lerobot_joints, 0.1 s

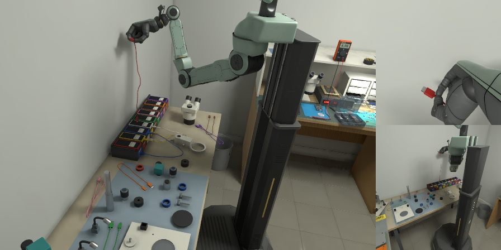R joints 56 55 102 61 -111 40, 574 -338 1345, 40 66 -64, 86 -51 0, 0, tips 22 45 129, 25 62 131, 9 54 77, -13 51 68. Torso joints 665. Base. Camera 456 1127 1745, -11 -85 -52, -99 9 6
{"j1.pos": 56.3, "j2.pos": 55.0, "j3.pos": 101.9, "j4.pos": 60.8, "j5.pos": -111.0, "j6.pos": 40.1, "grip.pos": 0, "thumb_x.pos": 21.8, "thumb_y.pos": 44.8, "thumb_z.pos": 129.2, "index_x.pos": 25.1, "index_y.pos": 61.7, "index_z.pos": 131.3, "middle_x.pos": 8.5, "middle_y.pos": 53.9, "middle_z.pos": 76.6, "ring_x.pos": -13.3, "ring_y.pos": 51.2, "ring_z.pos": 68.2, "t1.pos": 665.1, "forward.pos": 0.0, "left.pos": 0.0, "turn_left.pos": 0.0}

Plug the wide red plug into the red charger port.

{"j1.pos": 59.4, "j2.pos": 57.4, "j3.pos": 96.1, "j4.pos": 60.8, "j5.pos": -111.1, "j6.pos": 35.3, "grip.pos": 0, "thumb_x.pos": 22.8, "thumb_y.pos": 51.8, "thumb_z.pos": 126.1, "index_x.pos": 26.1, "index_y.pos": 54.8, "index_z.pos": 127.2, "middle_x.pos": 8.5, "middle_y.pos": 53.8, "middle_z.pos": 75.6, "ring_x.pos": -13.3, "ring_y.pos": 51.2, "ring_z.pos": 68.0, "t1.pos": 665.1, "forward.pos": 0.1, "left.pos": 0.0, "turn_left.pos": 0.0}
